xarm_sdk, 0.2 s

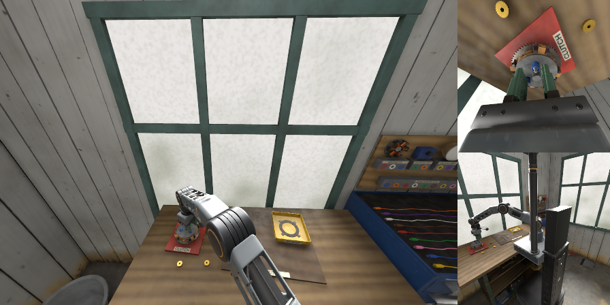R 527 374 115, 1 0 -100, -87 49 0, 28. Base. Camera 31 170 771, 89 3 -46, 4 -100 0
arm.set_servo_cartesian([527.3, 373.6, 115.1, -179.7, 0.4, -119.3])
arm.set_gripper_position(257)
base.move(0.0, 0.0, 0.0)

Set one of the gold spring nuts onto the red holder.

arm.set_servo_cartesian([525.8, 346.1, 108.8, -179.5, 0.1, -97.3])
